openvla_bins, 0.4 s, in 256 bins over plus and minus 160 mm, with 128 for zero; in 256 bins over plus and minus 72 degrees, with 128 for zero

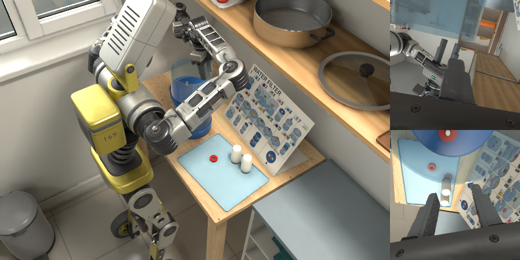R 46 -227 1532, 16 71 69, 50 -66 56, 45. L -13 -378 1672, 29 82 -49, 95 -23 19, 0. Base. Camera 2134, 0 -66 -75

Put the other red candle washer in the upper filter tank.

153 194 127 127 114 112 103 128 128 128 128 128 128 0 128 128 128
